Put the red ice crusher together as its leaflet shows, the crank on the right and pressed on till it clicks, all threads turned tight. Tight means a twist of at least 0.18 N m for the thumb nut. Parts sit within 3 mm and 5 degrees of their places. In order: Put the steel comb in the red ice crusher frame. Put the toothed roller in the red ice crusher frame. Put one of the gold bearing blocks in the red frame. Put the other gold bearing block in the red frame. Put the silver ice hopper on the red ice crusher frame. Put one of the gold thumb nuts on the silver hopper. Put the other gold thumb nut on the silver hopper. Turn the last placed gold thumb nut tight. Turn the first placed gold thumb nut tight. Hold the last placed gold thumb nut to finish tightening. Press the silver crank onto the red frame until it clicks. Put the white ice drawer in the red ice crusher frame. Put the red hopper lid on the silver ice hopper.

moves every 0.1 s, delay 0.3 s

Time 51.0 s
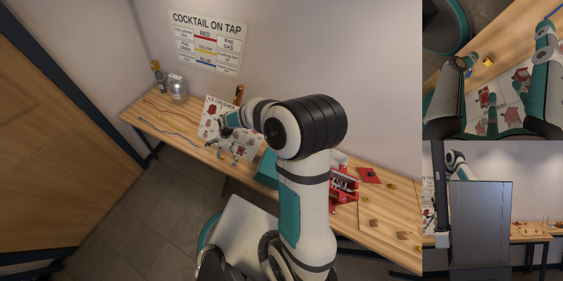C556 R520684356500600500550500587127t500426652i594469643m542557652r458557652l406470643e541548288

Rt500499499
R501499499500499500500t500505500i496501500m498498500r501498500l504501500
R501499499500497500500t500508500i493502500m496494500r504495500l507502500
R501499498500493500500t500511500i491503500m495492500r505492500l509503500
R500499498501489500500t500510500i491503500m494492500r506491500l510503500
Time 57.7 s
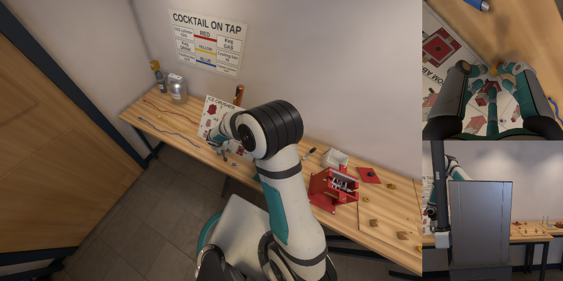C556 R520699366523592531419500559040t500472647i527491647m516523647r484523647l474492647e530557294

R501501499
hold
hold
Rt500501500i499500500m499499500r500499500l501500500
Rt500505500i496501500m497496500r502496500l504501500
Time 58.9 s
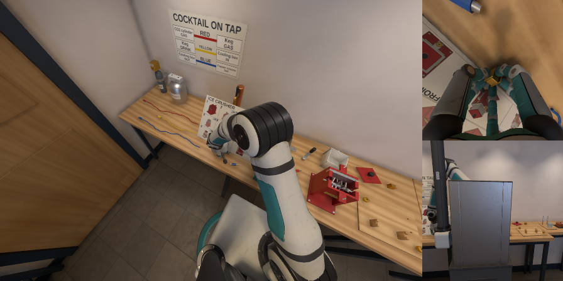C556 R520703366523592532419500559023t500481647i520494648m511515647r487517648l477493647e529559296

Rt500521486i474507482m489481484r514480484l522505486
Rt500521487m491480485r511481486l520504488
R500496499l520503488
R500493499t500520488m492479486
R501486498
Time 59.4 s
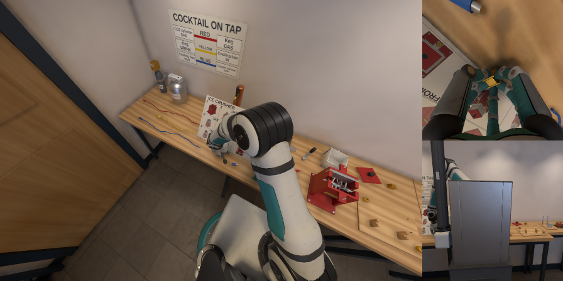C556 R520703366523592532419500559015t500482646i516496645m506513644r493513644l486497644e529559296

R501477498t500520487m493479485r509480486
R500465499
R500455499
R501446499500501500500t500521487i474506482m494478485
R501441499
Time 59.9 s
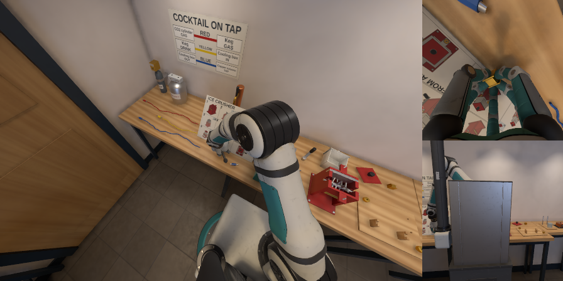C556 R520694366523592532419500559015t500482646i516496645m506512644r493513644l486497644e531554291

R500443499m495478486r508481487l520502488
R500449499
R500461499
R501473500m496478486r507481488
R501485500
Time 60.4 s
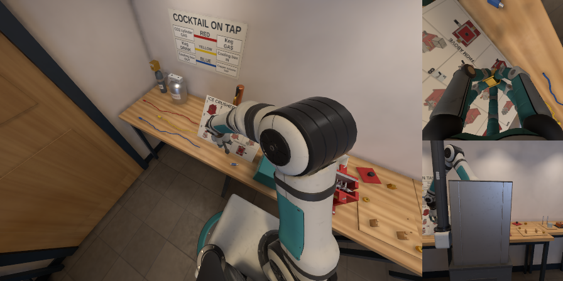C556 R520668366523592532419500559015t500482646i516496645m506512644r493513644l486497644e538540276

Rt501522486i473506481m497478486
hold
Rt501522486m498477486r506482488
hold
B500497500
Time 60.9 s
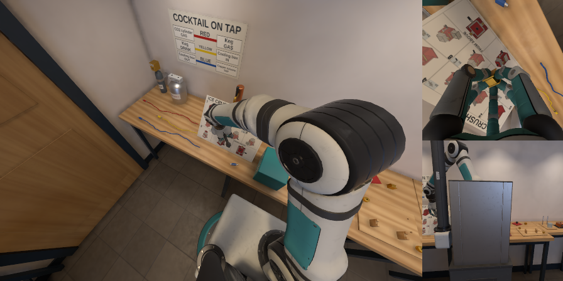C556 R520658366523592532419500559015t500482646i516496645m507512644r493513644l486497644e540538272

Rt501522485i472507480m498477486r505482489 B500489500
B500477500
B500466500
Rt501523486m499477487r504482490 B500457500
B501449499
B501443499
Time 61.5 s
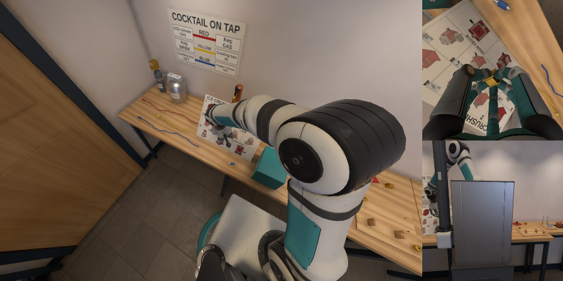C556 R521658366523592531419500559015t500481646i516496645m507512644r493513644l486497644e543538270

R500499499t501523485i472507479m500477487r503483490l519501489 B501438500
B500434500
B500431499
B500431499
Rt501523485r502483491l519501489 B501433500
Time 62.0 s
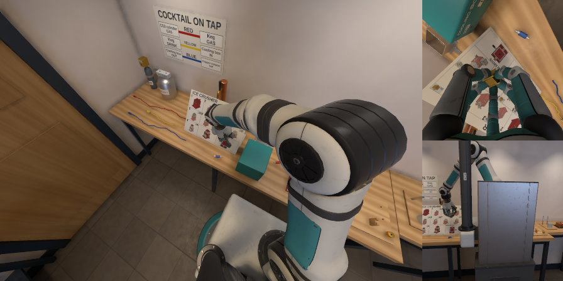C556 R521658366523592532419500559015t500481646i516496645m507512644r493512644l486496644e540538272

Rt501523485 B501437500
Rt501524485i471507479l519500489 B500442500
Rt501524484r501483491 B500448499
Rt501524484 B500456499
Rt502524484i472507479m500478487 B500466500
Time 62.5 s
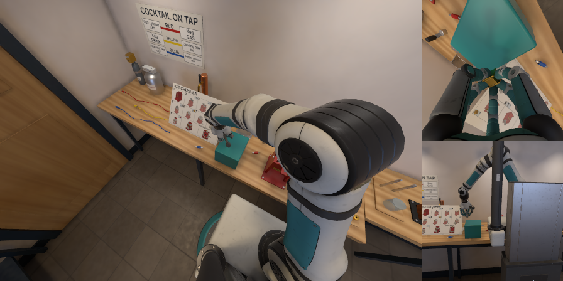C556 R520658366523592532419500559015t500481646i516496645m507512644r493512644l486496644e539538273

Rt502524484 B500476500
Rt502524484i471507479 B500486500
Rt502524484r501484492
Rt502524484r500484492l519500489
Rt502524484m500478488
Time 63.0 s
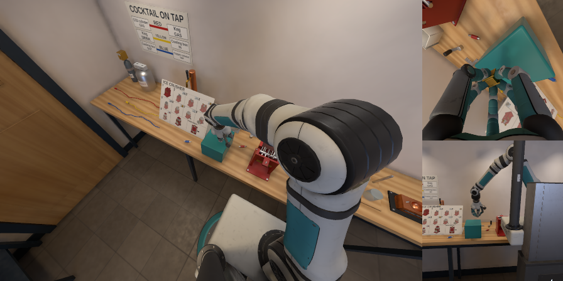C556 R520658366523592532419500559015t500481646i516496645m507512644r493512644l486496644e539538273

Rt502524484l519499489
Rt502524484
Rt502524484
Rt502524484r500484492
Rt502524483
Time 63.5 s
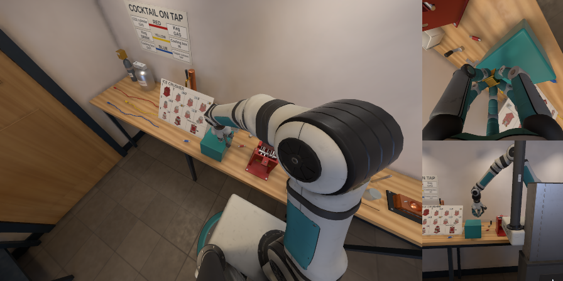C556 R520658366523592532419500559015t500481646i516496645m507512644r493512644l486496644e540538272

Rt502524483i471506479
Rt502524484
Rt502524484m500479488r499484492
R506498497t502524484r499484493
R514496495499499499500t502524484
R526494491497498497500t502524484l520498489
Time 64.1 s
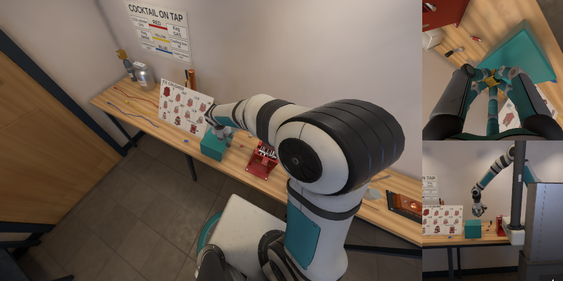C556 R520658366523592532419500559015t500481645i516496645m507512644r492512644l486496644e540538272

R536492488496497496500t502524484
R546490486495497495500t502524484
R553489484495496494500t502524484
R556489483494496493500t502524484
R556490483494496493500t502524484
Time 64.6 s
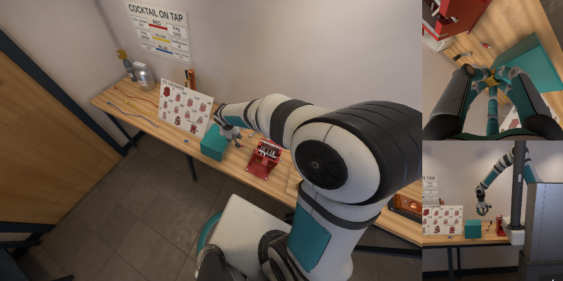C556 R538655361528592527417509555015t500481645i516496645m507512644r492512644l486496644e546535268

R549495485495497494500t502524484
R540501487496498495500t502524484
R528506491497498496500t502524484
R517510494498499497500t502524484i470505478r499485493
R508510496t502524484
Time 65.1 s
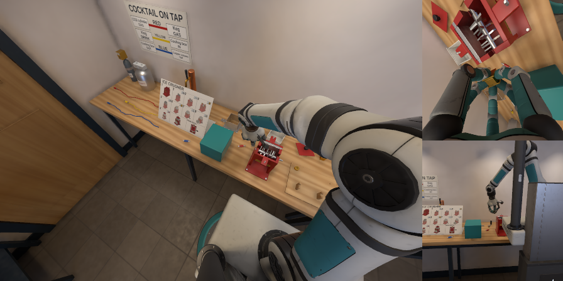C556 R562653354535591521415521549015t500481645i516496645m507512644r492512644l486496644e553532262

R503508498t502524484i471505479
Rt502524484m500480489
Rt502524484
R500499498t502524484
Rt502524484i470505478
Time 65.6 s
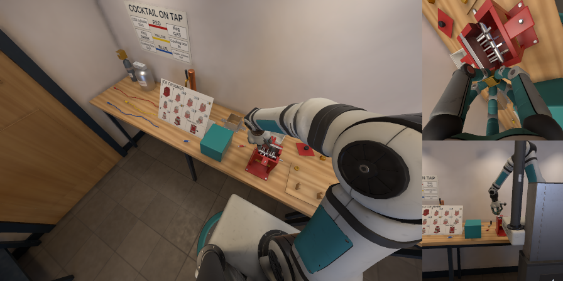C556 R567657353537591519415524548015t500481645i516496645m507512644r492512644l486496644e554533264

Ri485502490l505498497
Rt500520488i505498500m500485493l495498500
Ri508497503
Ri511496505l489496505
Ri512496504l489496504
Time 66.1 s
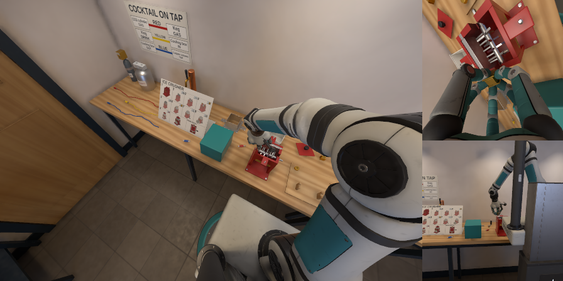C556 R567657353537591520415524548015t500481646i518495645m507512644r492512644l483495644e554533264

Ri512496503l488496504
Ri512496503l488496503
Ri512496502l488496503
Ri512496502l488496502
Ri513496502l488496502
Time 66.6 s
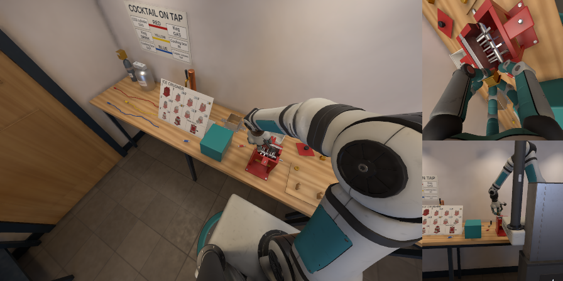C556 R567657353537591520415524548015t500481646i533490650m507512644r492512644l469490649e554533264

Ri513496501l488496501
Ri513496500l487496500
hold
hold
R500501499
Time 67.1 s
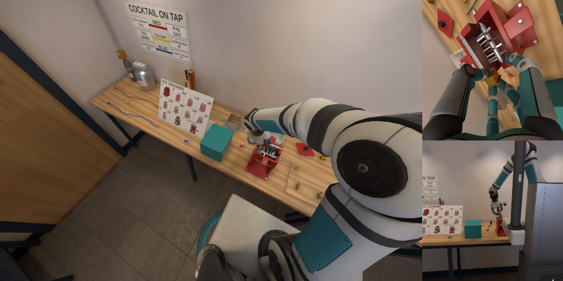C556 R567657353537591520415524548015t500481646i552484653m507512644r492512644l451484652e554533264

R500503499
R500504499500500499500
R500505499501501499500
R500505499501501499500
R500505499
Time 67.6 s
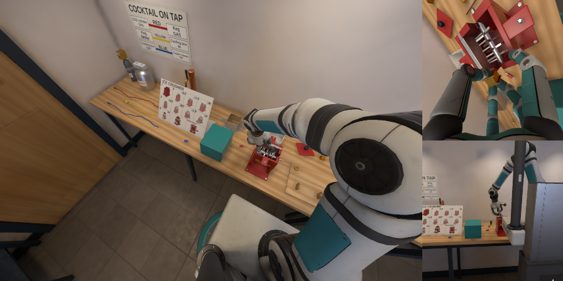C556 R567659353537591520416525548015t500481646i557482652m507512644r492512644l445483651e553533265

R499504499500500499500
R499504499500501499500i513496498l487496499
R500505499
R501506499i514500498l487496499
R501504499i513498497l487496498
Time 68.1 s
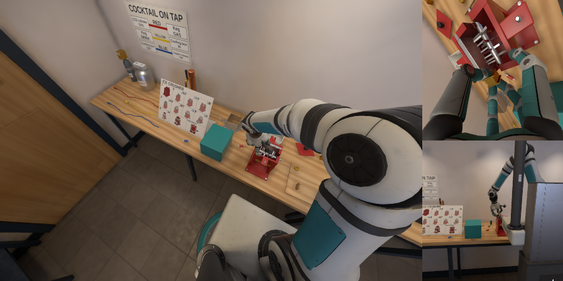C556 R566661353539590519417526549015t500481646i558480652m507512644r492512644l443482651e553534268

R501503498i513496497l488496497
R500502498i512495497l488496497
R500501498
R500500498
R501501498500500502500
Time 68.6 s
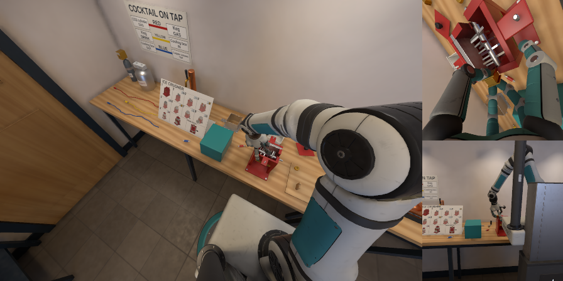C556 R566664353539590519417526549015t500481646i580476648m507512644r492512644l423475648e552535270

R502501499500500503500
R502500498500500503500
R503500498500500505500
R504501498499501508500
R504502499498501511500
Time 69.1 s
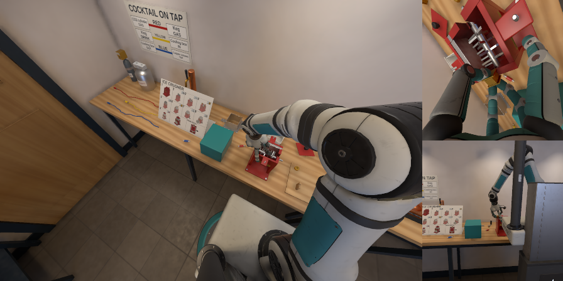C556 R567665352537591519416523549015t500481646i584474647m507512644r492512644l418474648e553535269

R503502500498501512500
R502503500499500510500
R501504500500500506500
R500504499500500503500
R500504499
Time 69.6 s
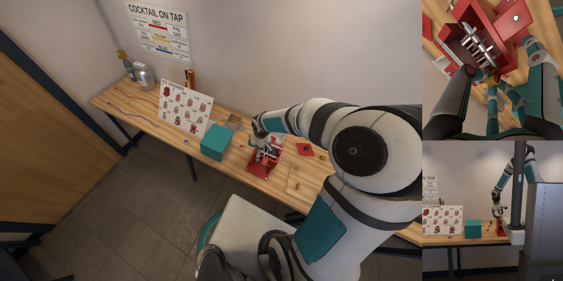C556 R568667353519597516414509550015t500481646i584474647m507512644r492512644l418474648e557535269

R500505499
R500505499
R500504499
R500504499
R500503499
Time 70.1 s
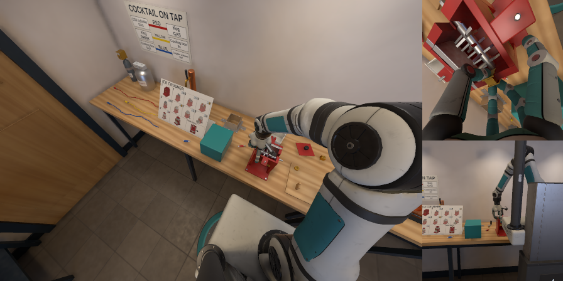C556 R568670353518597516414507550015t500481646i584474647m507512644r492512644l418474648e557536271

hold
hold
Rt500491499i511496494m503504500r497504500l489496495
Rt500493498i511496495
Rt500493498i511496494l490497495
Rt500494500i511496494m503504500r497505500l490497495
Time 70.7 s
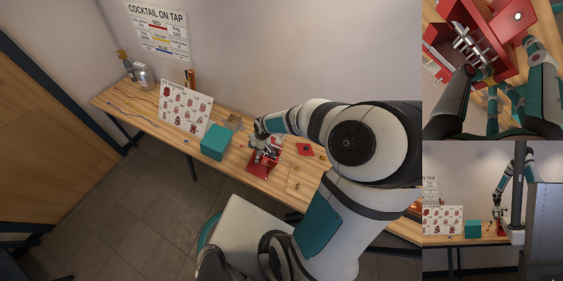C556 R567671353518597516414507550016t500479646i586474646m507512644r492512644l416473647e557536272

Rt500498502i510496494m504504500r497504500l489496494
Rt500501502i510496493m505505501r496506501l489496493
Ri508497494m506507503r495506503l491497494
Rt500502501i507497494l492497494
Ri506498495l493498494
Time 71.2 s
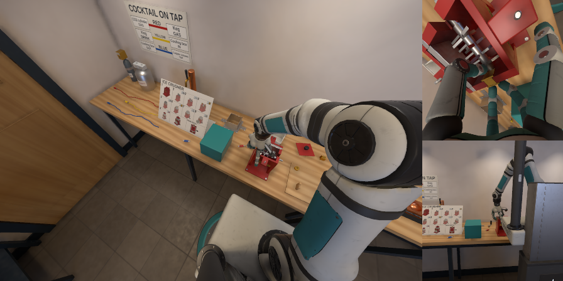C556 R567671353518597516414507550034t500472646i604467636m513519644r486519644l398467637e557536272

Ri504498496l495498495
hold
Rl498499498
hold
R500496499
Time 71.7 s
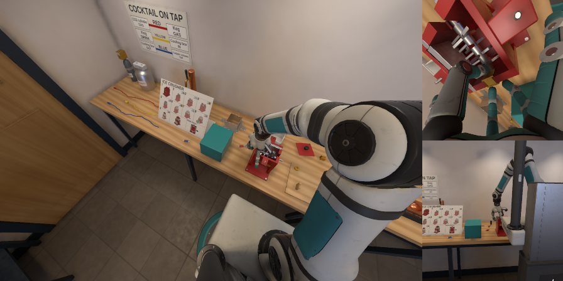C556 R567671353518597516414507550039t500474647i611464630m516523646r483523647l389464630e557536272

R500491499
R501481498
R501472498
R501465498
R500463499
R500469499
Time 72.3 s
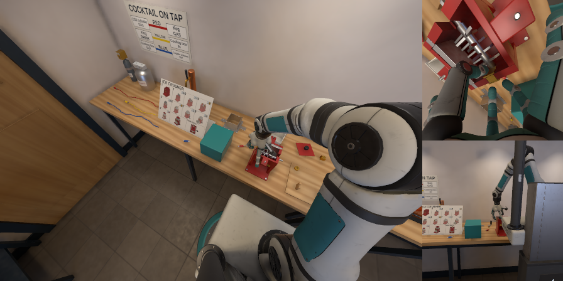C556 R568664353518597516414507550039t500474647i611464629m516523646r483523647l389464629e557534267

R500479499
R501490499
hold
hold
hold
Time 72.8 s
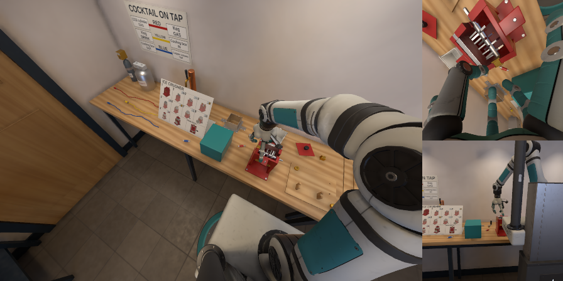C556 R567651353518597516414507550039t500474647i611464629m516523646r483523647l389464629e557531259

Rt500499500r500501500
Rt500491503m506507503r495507503
Rt500475506i501500500m517522506r484523506l499500500
Rt500454504i500500501m524532504r477532504
Rt500450498i501500500m524533500r474536500
Rt500467496m521529495r479529495
